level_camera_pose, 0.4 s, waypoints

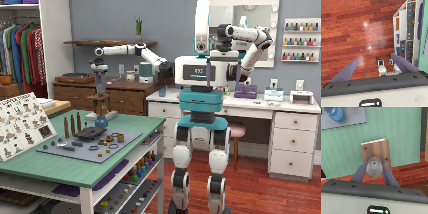R -437 428 2193, 0 100 0, -78 0 63, 55. L 304 278 1478, 0 100 0, -95 0 33, 128. Base. Camera 654, 0 25 97, 100 0 0
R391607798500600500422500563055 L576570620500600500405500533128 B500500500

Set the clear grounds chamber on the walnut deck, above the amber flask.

R391610798500600500422500563048
